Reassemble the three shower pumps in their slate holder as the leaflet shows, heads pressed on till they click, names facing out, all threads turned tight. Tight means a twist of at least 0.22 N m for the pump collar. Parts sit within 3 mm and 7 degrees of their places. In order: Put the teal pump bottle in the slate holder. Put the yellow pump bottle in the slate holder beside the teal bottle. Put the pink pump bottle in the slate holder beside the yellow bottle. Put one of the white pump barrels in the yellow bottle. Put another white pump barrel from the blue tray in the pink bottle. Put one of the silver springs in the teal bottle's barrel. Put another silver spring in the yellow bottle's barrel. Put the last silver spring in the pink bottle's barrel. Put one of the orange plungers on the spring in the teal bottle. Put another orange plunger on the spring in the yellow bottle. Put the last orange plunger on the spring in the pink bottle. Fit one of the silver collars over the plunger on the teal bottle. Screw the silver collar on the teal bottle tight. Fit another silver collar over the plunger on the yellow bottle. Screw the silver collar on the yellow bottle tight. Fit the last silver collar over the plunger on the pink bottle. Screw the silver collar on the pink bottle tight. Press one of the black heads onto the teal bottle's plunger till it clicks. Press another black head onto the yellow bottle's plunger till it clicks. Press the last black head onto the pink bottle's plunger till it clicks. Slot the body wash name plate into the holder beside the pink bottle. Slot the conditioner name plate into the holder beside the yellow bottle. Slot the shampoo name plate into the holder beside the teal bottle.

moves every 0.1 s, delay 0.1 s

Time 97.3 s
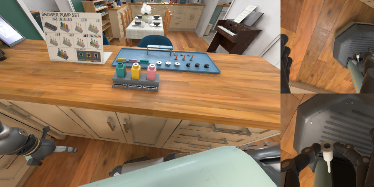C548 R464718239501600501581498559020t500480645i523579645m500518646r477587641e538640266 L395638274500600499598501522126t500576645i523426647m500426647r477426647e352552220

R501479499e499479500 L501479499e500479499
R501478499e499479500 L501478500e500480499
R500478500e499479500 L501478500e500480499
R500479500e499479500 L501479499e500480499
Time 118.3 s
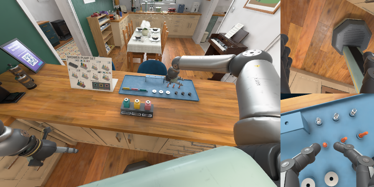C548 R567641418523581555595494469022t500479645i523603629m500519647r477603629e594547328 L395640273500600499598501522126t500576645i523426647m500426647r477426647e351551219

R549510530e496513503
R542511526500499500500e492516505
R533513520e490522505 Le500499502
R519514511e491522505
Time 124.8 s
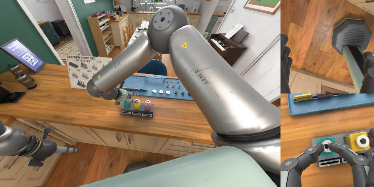C548 R472626359518581555597494477007t500485644i523578645m500510646r477578645e514519321 L395640273500600499598501522126t500576645i523426647m500426647r477426647e352551220

R503500500
hold
R502499499
hold
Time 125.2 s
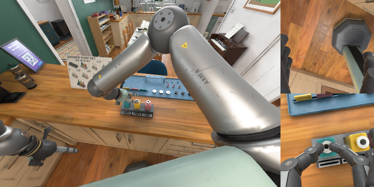C548 R472626359518582555597494477007t500485644i523578645m500510646r477578645e514519321 L395639273500600499598501522126t500576645i523426647m500426647r477426647e352550220

hold
R503503499
R503507499
R503509499
R502508499
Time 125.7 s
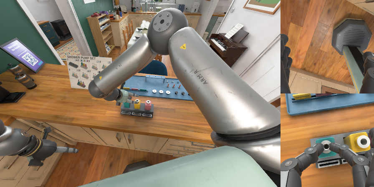C548 R472628359518582555597494478007t500485644i523578645m500510646r477578645e514520322 L395639273500600499598501522126t500576645i523426647m500426647r477426647e352550220

hold
R501501499
hold
hold
hold
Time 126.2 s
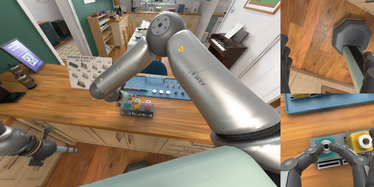C548 R472630359518582555597494478007t500485644i523578645m500510646r477578645e513522322 L395640273500600499598501522126t500576645i523426647m500426647r477426647e352550220

hold
Rt500503499m500494498
Rt500501500m500499500
Rt500499500m500501500
R502499499
Rt500499500m500501500
Rt500499500m500501500
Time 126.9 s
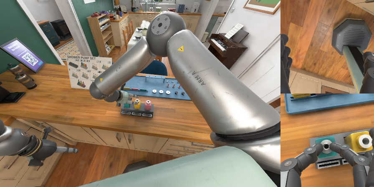C548 R472630359518582555597494478010t500484644i523578645m500512646r477578645e513522322 L395640273500600499598501522126t500576645i523426647m500426647r477426647e352550220

Rt500495500m500505500
Rt500496500m500504500
Ri500508496m500505500r500508496
Ri500514492r500515491
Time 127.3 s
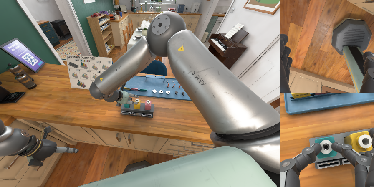C548 R472630359518582555597494478017t500480645i523578645m500515646r477578645e513522322 L395639273500600499598501522126t500576645i523426647m500426647r477426647e352550220

Ri500516490m500503500r500516490
Ri500513491r500515490
Ri500510492r500511492
Ri500507495
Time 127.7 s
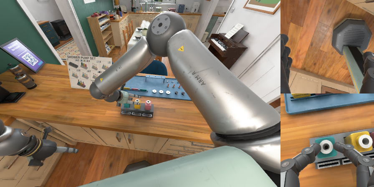C548 R472630359518582555597494478021t500480645i523595635m500519646r477597634e513522322 L395639273500600499598501522126t500576645i523426647m500426647r477426647e352550220

Ri500505496r500504497
Ri500503498
hold
R501499498i500501499
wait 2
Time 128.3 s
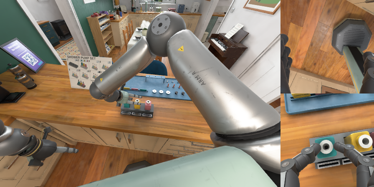C548 R472630359518582555597494478021t500480645i523602629m500519646r477603629e513522322 L395640273500600499598501522126t500576645i523426647m500426647r477426647e352550220

hold
R501493500
R503487501
R513485507
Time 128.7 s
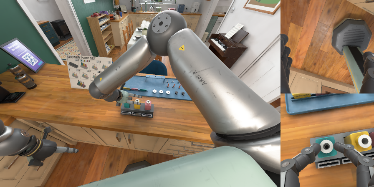C548 R472628359518582555597494478021t500480645i523602629m500519646r477603629e513521322 L395640273500600499598501522126t500576645i523426647m500426647r477426647e352550220

R525486515
R537495525500499500500
R545505532
R549511534500499501500e547511520
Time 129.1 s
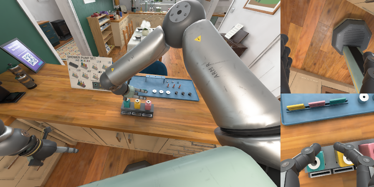C548 R484625367517582555597494478021t500480645i523603629m500519646r477603629e523517325 L395640274500600499598501522126t500576645i523426647m500426647r477426647e352550220

R549512534e555520522
R549512533500499500500e554522518
R549511533e554524513
R548511533e556528509
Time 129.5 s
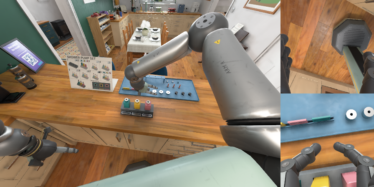C548 R504631382516582555598494480021t500480645i523603629m500519646r477603629e545524333 L395640273500600499598501522126t500576645i523426647m500426647r477426647e352551219

R548511534501499500500e556532505
R550511534e552527500
R550511534e547526496
R549511534e540523494
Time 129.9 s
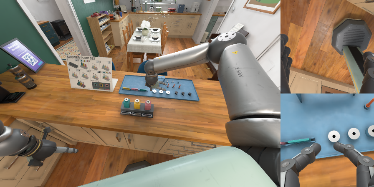C548 R527637398516582555598494481021t500480645i523603629m500519646r477603629e574538335 L395640273500600499598501522126t500576645i523426647m500426647r477426647e351551219

R549511533501499501500e533516493
R547510533e529516492
R549511533501499500500e524518493
R549512533e517516494
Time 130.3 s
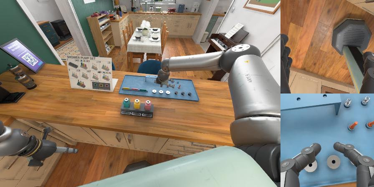C548 R545641412515582555598494482022t500480645i523603629m500519646r477603629e584543332 L395640273500600499598501522126t500576645i523426647m500426647r477426647e351551219

R548511533501499500500
R547511533e507518498
R547511533500499500500e503522500
R542510528500499500500e497517502
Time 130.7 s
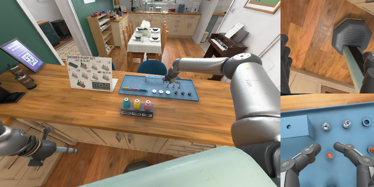C548 R566647426515582555598494483022t500480645i523603629m500519646r477603629e590550330 L395639273500600499598501522126t500576645i523426647m500426647r477426647e351551219

R534508523501499500500e494514502
R522504516e493511502
R514502509e493507502
R506500504
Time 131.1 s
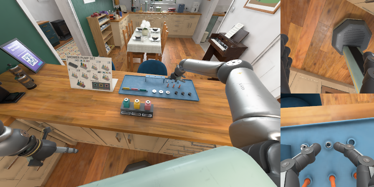C548 R579650436514582556599494484022t500480644i523603629m500519646r477603629e589557331 L395640273499600499598501522126t500576645i523426647m500426647r477426647e351551219

hold
hold
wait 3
R499499499
hold
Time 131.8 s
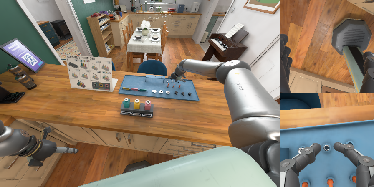C548 R580651437514582556598494484022t500480644i523603629m500519646r477603629e588557331 L395640273500600499598501522126t500576645i523426647m500426647r477426647e351551219

hold
R500499498
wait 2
R501502498
R501506498
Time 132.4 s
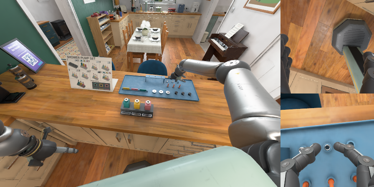C548 R580651436514582556598494484022t500480644i523603629m500519646r477603629e588557331 L395640273499600499598501522126t500576645i523426647m500426647r477426647e351551219

R501510498
R501513498t500501500m500499500
R501511498t500504500m500496500
R500508499
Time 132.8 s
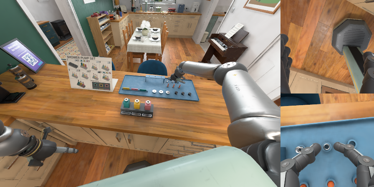C548 R580655436514582556598494484021t500480645i523603629m500519646r477603629e587560331 L395640273500600499598501522126t500576645i523426647m500426647r477426647e351551219

Rt500504500m500496500
Rt500504500m500495500
R500499498t500504500
Rt500501500m500498499
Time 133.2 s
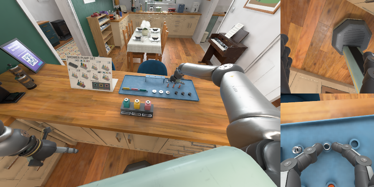C548 R580657436514582556598494484012t500484644i523603629m500514646r477603629e586561332 L395640273499600499598501522126t500576645i523426647m500426647r477426647e351551219

Rt500504498i500497503m500493497r500498502
Rt500506498i500494505m500489496r500494505
R501498499t500503499i500494505m500494498r500493506
R500493499t500504499i500494505r500494505
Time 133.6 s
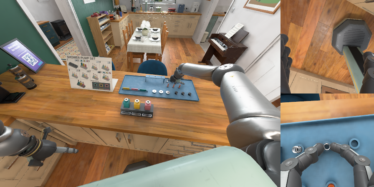C548 R580658436514582556598494484008t500486644i523600631m500511646r477601631e586561332 L395640273500600499598501522126t500576645i523426647m500426647r477426647e351551219

R499487498i500494505r500494505
R492478492i500493505m500494498r500496503
R484473484t500505498r500497502
R473474473500501500500r500498501
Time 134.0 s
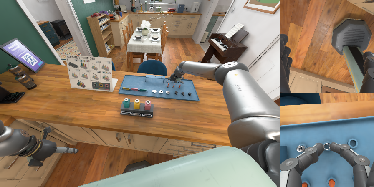C548 R578653435514582556599494484008t500486644i523593637m500511646r477593637e588558331 L395640273499600499598501522126t500576645i523426647m500426647r477426647e351551219

R464480465500502500500t500506498i500496503m500492497r500497502
R458482462500502500500i500494503m500490496r500495503
R457483462499502500500t500507497i500496502m500489495r500494504
R457484461499503500500t500507497m500488495
